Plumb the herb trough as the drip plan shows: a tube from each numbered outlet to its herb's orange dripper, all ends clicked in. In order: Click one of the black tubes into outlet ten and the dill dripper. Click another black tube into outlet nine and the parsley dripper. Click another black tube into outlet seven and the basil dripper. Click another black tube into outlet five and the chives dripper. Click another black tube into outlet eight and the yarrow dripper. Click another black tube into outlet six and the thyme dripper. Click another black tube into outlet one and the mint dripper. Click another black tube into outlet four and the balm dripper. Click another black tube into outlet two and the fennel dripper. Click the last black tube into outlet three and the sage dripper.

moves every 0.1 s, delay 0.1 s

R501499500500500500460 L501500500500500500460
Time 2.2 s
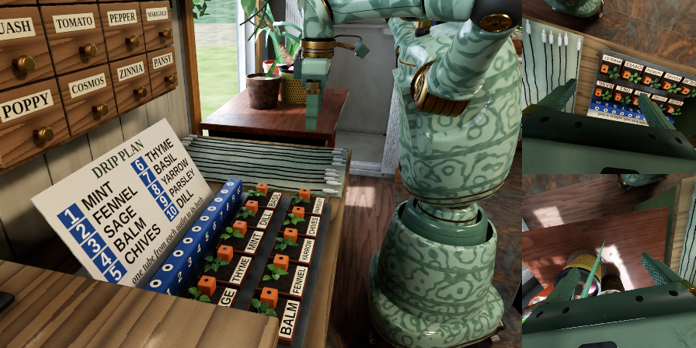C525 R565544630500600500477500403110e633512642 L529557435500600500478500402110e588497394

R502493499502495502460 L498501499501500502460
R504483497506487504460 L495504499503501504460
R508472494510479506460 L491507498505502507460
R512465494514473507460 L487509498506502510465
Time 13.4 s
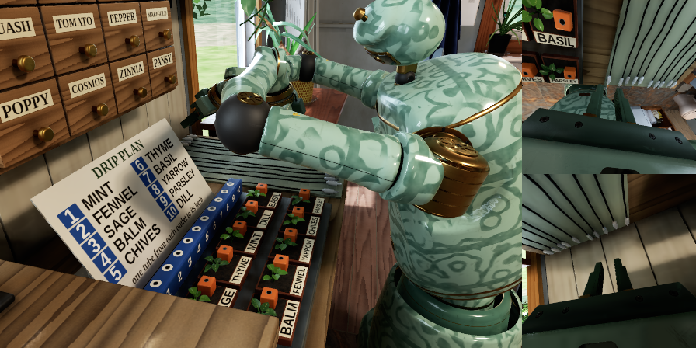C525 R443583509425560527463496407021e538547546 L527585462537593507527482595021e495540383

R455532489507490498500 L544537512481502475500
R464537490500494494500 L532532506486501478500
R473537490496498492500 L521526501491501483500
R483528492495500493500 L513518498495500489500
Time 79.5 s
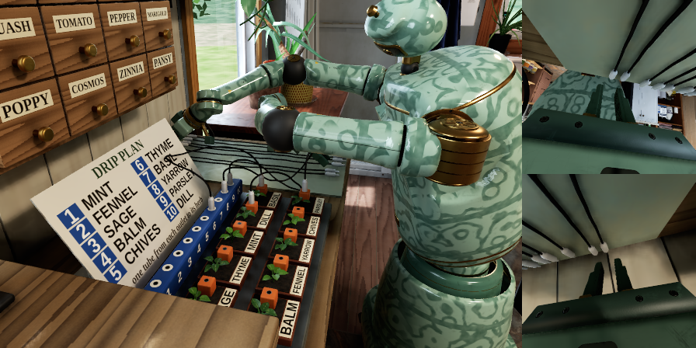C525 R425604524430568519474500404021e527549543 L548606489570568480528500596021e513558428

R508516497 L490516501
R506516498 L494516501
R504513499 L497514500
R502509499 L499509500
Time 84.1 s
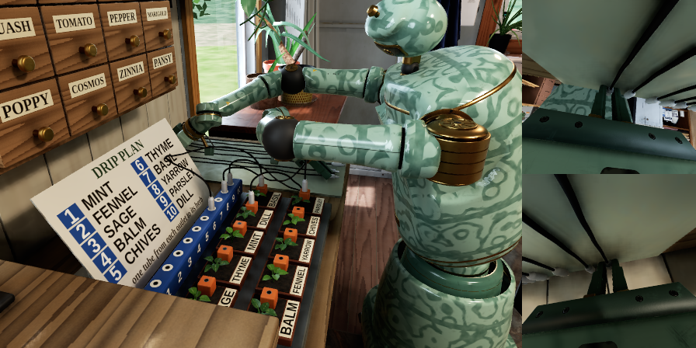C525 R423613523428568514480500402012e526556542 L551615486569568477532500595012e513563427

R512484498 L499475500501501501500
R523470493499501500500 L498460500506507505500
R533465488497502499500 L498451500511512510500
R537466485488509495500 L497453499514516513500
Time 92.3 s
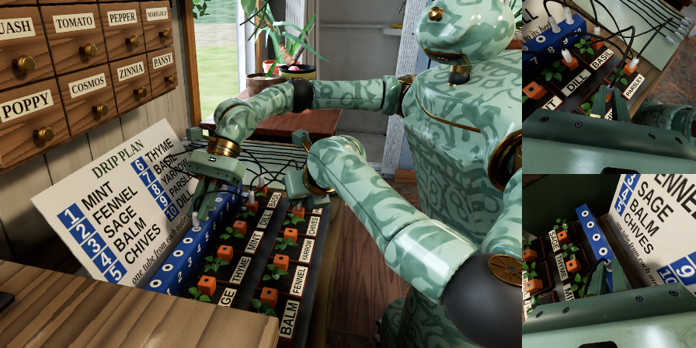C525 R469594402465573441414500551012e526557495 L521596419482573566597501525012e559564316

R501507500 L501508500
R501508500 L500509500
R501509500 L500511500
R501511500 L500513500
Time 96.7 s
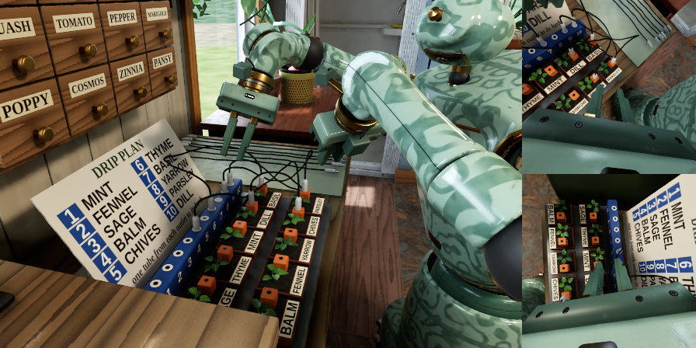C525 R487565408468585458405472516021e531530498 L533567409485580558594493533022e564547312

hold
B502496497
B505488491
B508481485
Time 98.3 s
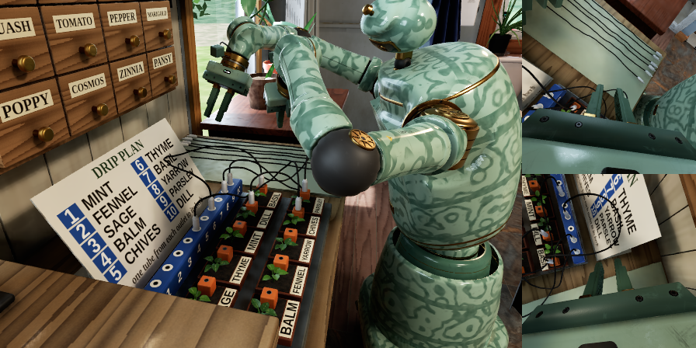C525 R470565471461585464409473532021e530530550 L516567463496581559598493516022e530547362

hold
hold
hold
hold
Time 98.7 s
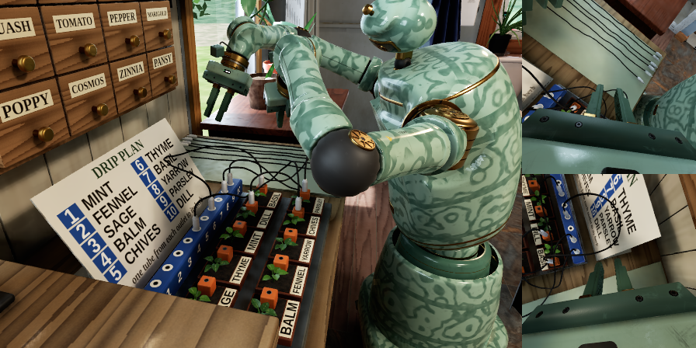C525 R471565470461585464409472532021e530530550 L516567463496580559598493516022e530547362

R503506511503498501500 L508498509
R505514523506495502500 L516496520498499498500
R505523538512489504500 L526496532493495495500
R502528548517484506500 L532498538489492491500
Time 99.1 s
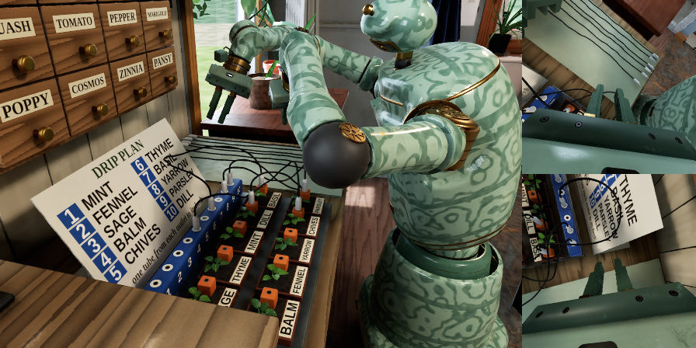C525 R472569476461586467409469526021e531530554 L520566468497582558598491518022e527546365

R495529552522480507500 L534501539486490488500
R488527550526478508500 L531505534484488485500
R482523543527477509500 L527509527483487485500
R479519538527476509500 L524512523482487485500
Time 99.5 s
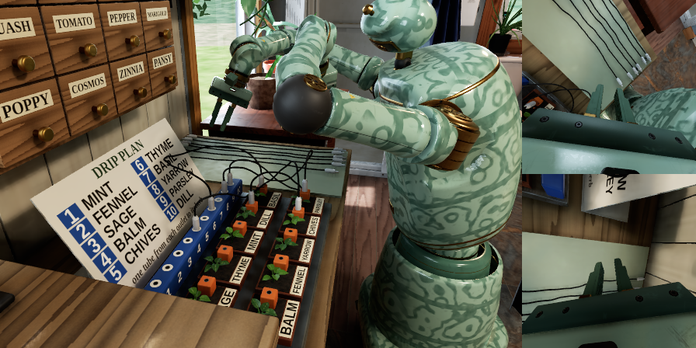C525 R468582500458590488412457479021e534531564 L535569484506593535589479540022e516532395

R475516535527477509500 L520514519482487484500
R472514532527477509500 L518516516482486483500
R469513528527477509500 L516519513481486483500
R466511526527477510500 L515521511480486483500
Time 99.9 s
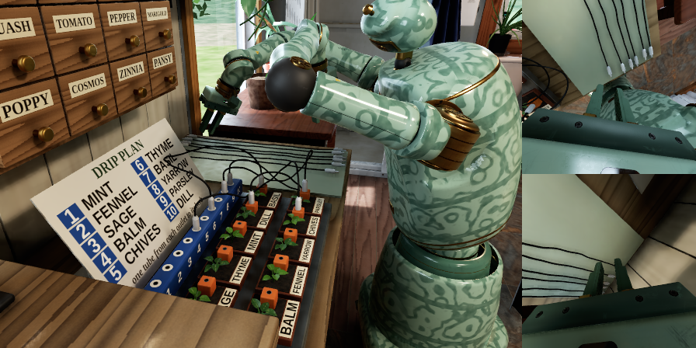C525 R458588512451587505429463441021e534530562 L542575490521597514576475560022e515531410

R463511525527476510500 L513523510479485482500
R461512523527476509500 L512526508478484481500
R459513522526478509500 L511531506477483481500
R458513519522480509500 L509534504477483481500
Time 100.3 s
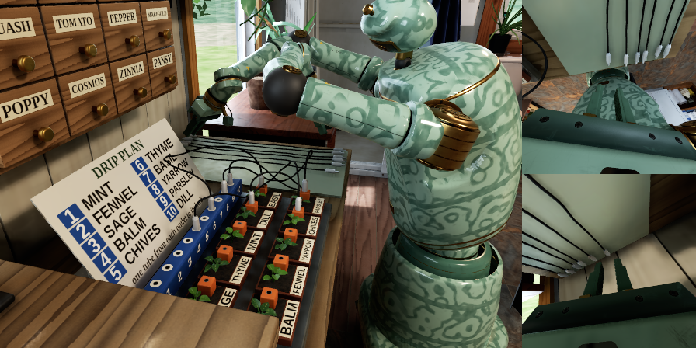C525 R440595525435574519462490408021e530534557 L548587494549587489549483585022e513541428

R461513516514488506500 L507534503479484482500
R466513513506495503500 L506534502483486485500
R476511507 L504527500489491490500
R486508503 L503519499494496495500
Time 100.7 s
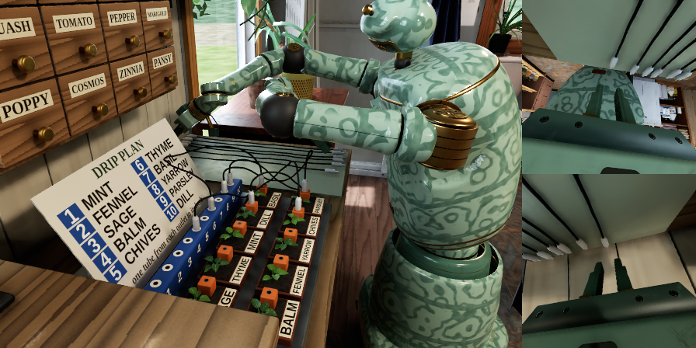C525 R427600531430569520473501404021e527542553 L551600495568571480530498595022e513552433

R493503500 L502510500
R497500500 L501504500500499500500
L501501500
hold
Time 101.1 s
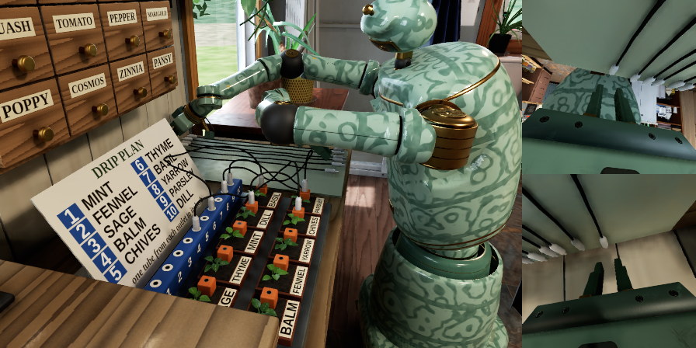C525 R424602531430568520473500404021e526546551 L551604495570568480528500596022e513556434

hold
R501499500
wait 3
R500499501
hold
hold
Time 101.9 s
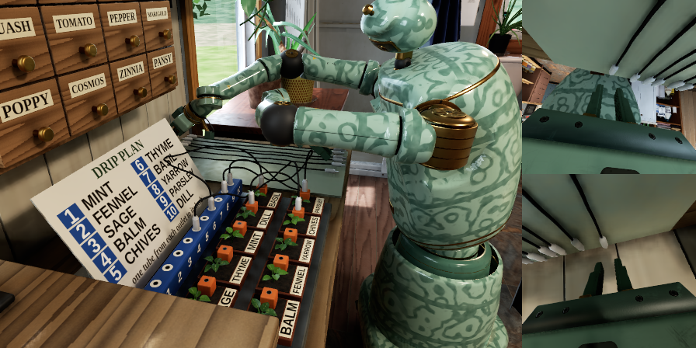C525 R424602531430568520473500404021e526546551 L551604495570568480528500596022e513557433

hold
R501503500 L502504500500502500500
R501508501 L503509500500503500500
R502514501 L504515500500505500500
R502517501 L503518500500507500500
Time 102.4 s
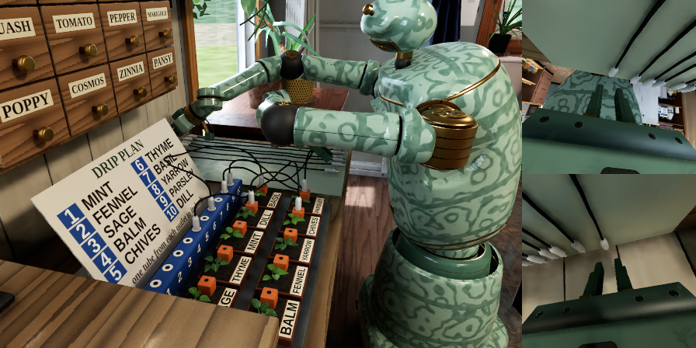C525 R424604532430568520473500404021e525547551 L552606495570568478530500595022e513557435

R501518501500501500500 L503518500
R501515501 L502516500500502501500
R501512499 L501513500
R501507499 L501508500
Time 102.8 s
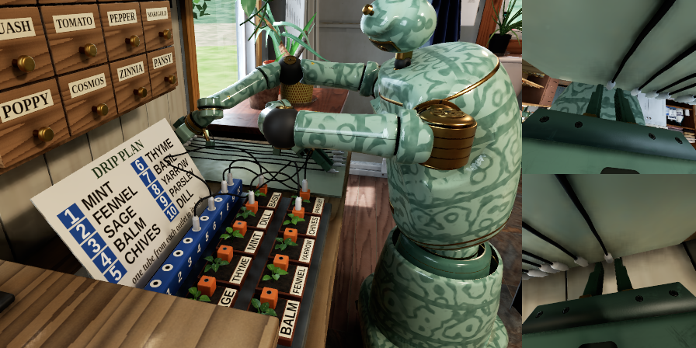C525 R424611532430568521472500404021e525551550 L553613495568568473536500593022e514561438

R501503500 L501503500500500500500
hold
hold
hold
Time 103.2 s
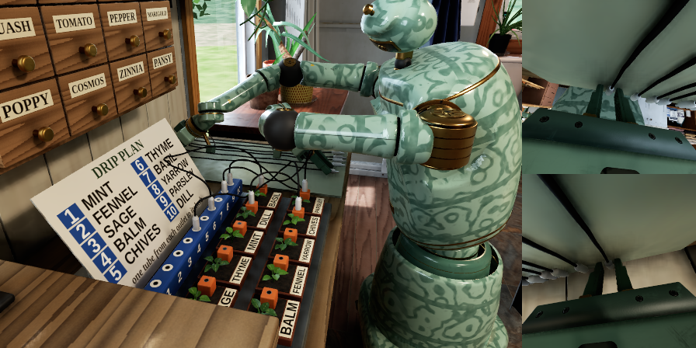C525 R424613532430568521472500404021e525552550 L553615495568568473537500593022e514562438

R500500500500500500479 L500501500500500500479
hold
hold
hold
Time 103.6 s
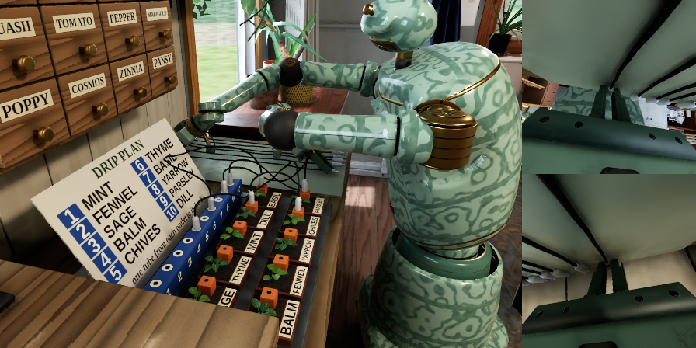C525 R424613532430568521472500404011e525552550 L553615495568568473537500593012e514562439

hold
hold
R504489498 L500489499
R509476496498501500500 L499475499501501501500
R516460493490506499500 L498460498504504505500
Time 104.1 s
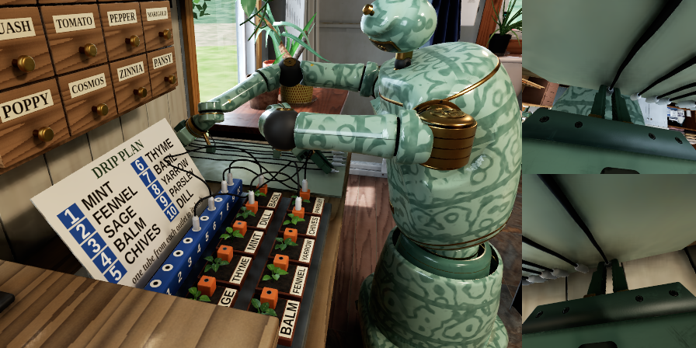C525 R425611532430568521472500404012e525549552 L552612495568568473537500593012e514559438

R522455490481512498500 L497455496507507508500
R523457486475517498500 L495456494510510512500
R523463483471520497500 L494461492512513514500
R522467482469521497500 L492465490514515516500
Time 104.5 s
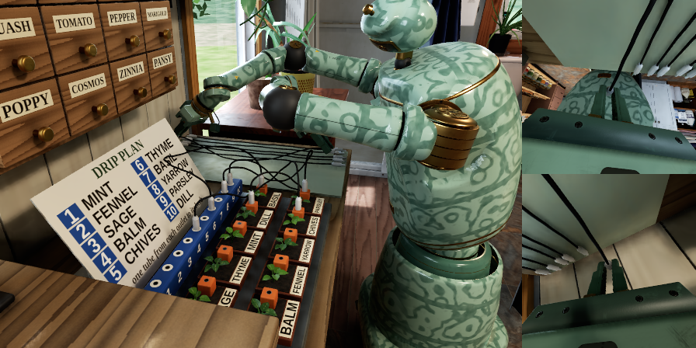C525 R433596528433573515458479412012e529539557 L551597494558578475545496589012e514547435

R521470482469521497500 L490469488514515516500
R519473480469521497500 L488472486514514516500
R518476479469521497500 L487475485514514516500
R518478478469521497500 L484476482514515517500
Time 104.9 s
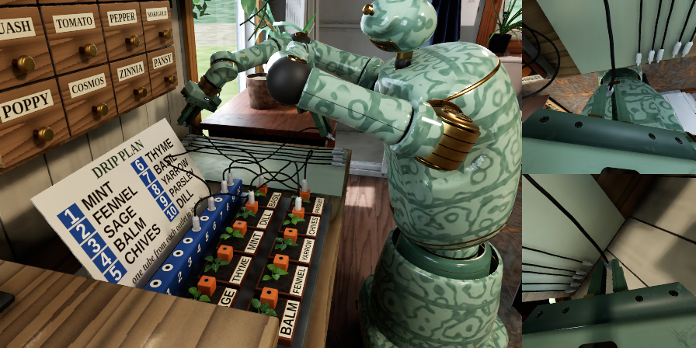C525 R442582518438578498432445451012e533535565 L545582488530594485567490574012e516529423

R518479477469521497500 L482478480514515517500
R517481475469521497500 L480480477514514516500
R516483474469521498500 L477481474514514516500
R516484473470520498500 L473483471514514517500
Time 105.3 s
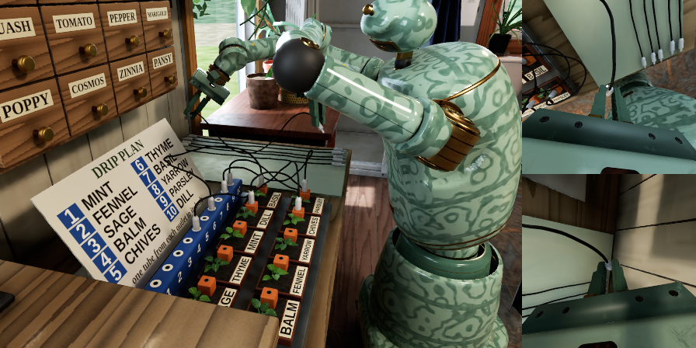C525 R448575510438576484423436495012e535535568 L538574481508600499582494558012e518523410

R515485471470520497500 L469485467514515517500
R514487468470520497500 L465486462514514517500
R512489466470521498500 L461488457514514517500
R510490466472519498500 L459491455513513515500
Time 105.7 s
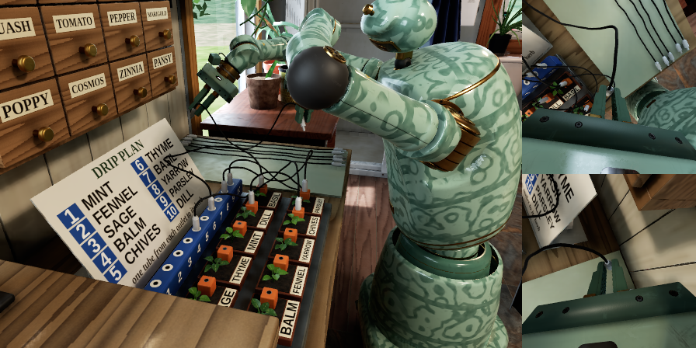C525 R455568495432567471430450550012e534540570 L522567465485596525593506536012e527528376

R509492467474517498500e492508488 L457494453512512514500
R507496469478515498500 L456497452510510512500
R505497470481513499500 L456498452509508511500
R503499472483511499500 L456500453507507510500
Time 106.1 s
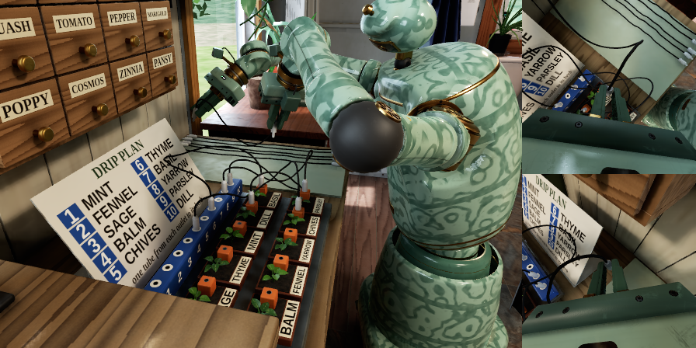C525 R458566483426558467443472577012e531542566 L506565448475587543596517522012e537539357

R501500474486509499500 L457501453506506508500
R500501476489508499500 L460503456505505506500
R500502479491506499500 L464503461504504505500
R500502484494504500500 L473503470503503504500
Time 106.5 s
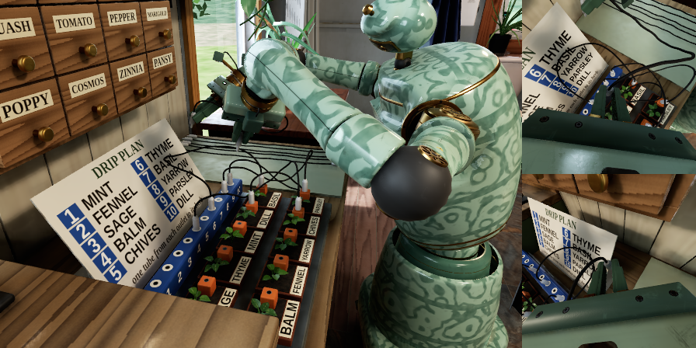C525 R458566471421551466456491589012e527547556 L485566427470578554595526515012e549549346

R499501490496503500500 L481502479502501503500e505501497
R500500495 L490501489
R501500498499500500500 L497499497500500501500
hold
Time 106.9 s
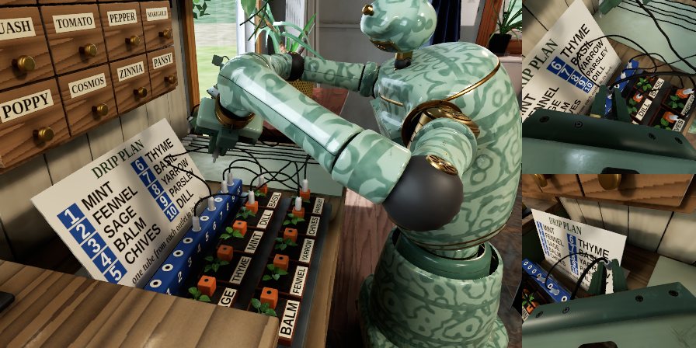C525 R457567467420550466459496591012e526548553 L478567419469576557595529514012e550549345

hold
hold
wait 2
L500499501
hold
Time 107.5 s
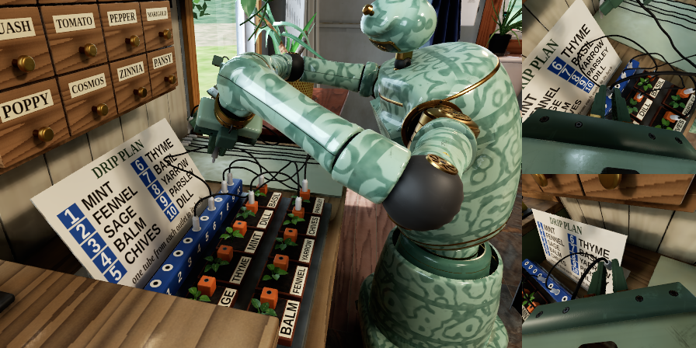C525 R457567467420550466459496591012e526549553 L478567419469576557595529513012e550549345

L501499501
hold
hold
hold
B493503507
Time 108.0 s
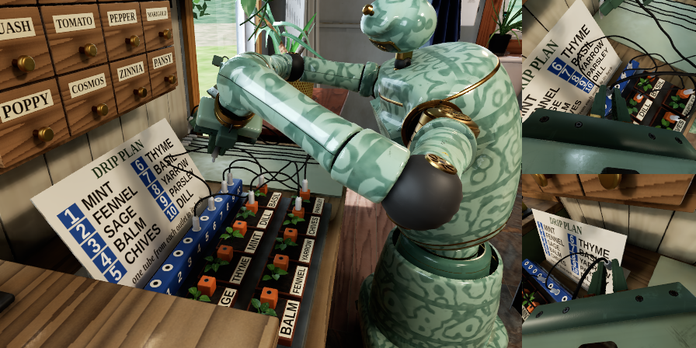C525 R457567467420550466459496591012e526549553 L478567419469576557595529513012e550549345

B481510521
B469515532
B465518535
B470517529
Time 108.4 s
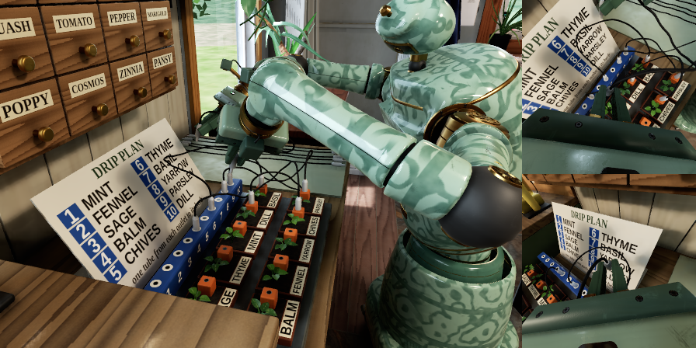C525 R467567449423550460452496588012e528549543 L491567403465576555594529520012e564549337

B483510519
hold
hold
hold
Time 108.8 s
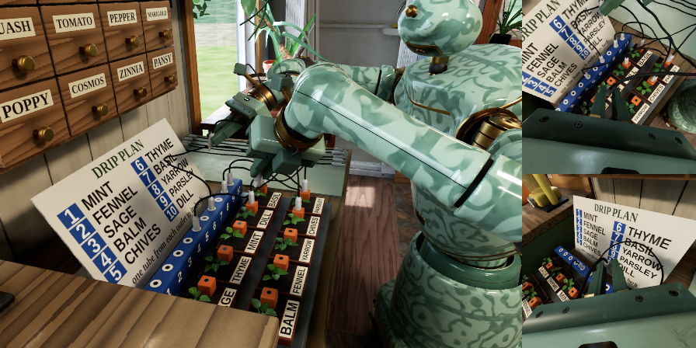C525 R473567438425550457449496586012e532549531 L499567393463576553593529524012e579549328

hold
hold
hold
hold
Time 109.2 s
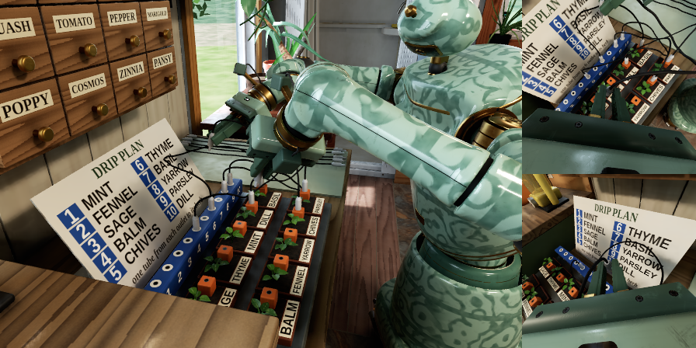C525 R473567438425550457449496586012e532549531 L500567393462576553593529524012e579549328

hold
hold
R506504499501500498500 L510504499501500498500
R512510497502501495500 L520511498503500495500
R519518495505501489500 L531520496507501490500
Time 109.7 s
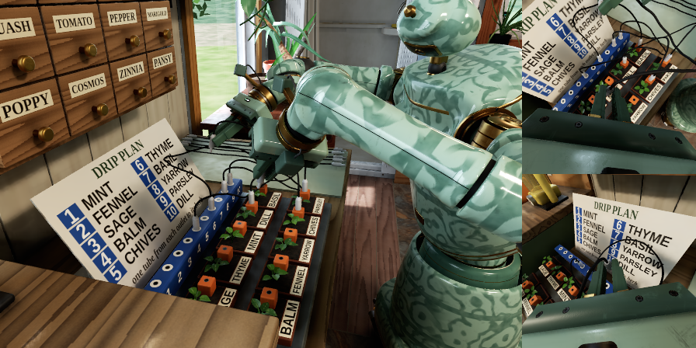C525 R475568437426551457449497586012e532549531 L502568393464576554593527524012e580550327

R522526495508501483500 L537528495511501485500
R519530496508502483500 L532533496511501484500
R514530497506502487500 L523533497509501487500
R508524499504501492500 L512527499505501492500
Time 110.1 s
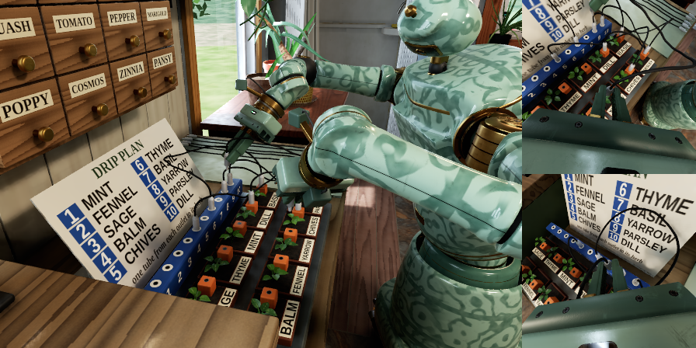C525 R483579435437570465450500587012e531547526 L515580391479574564597505526012e590555324

R504517500 L505518500
R502508500 L502509500
R501503500 L501503500
hold
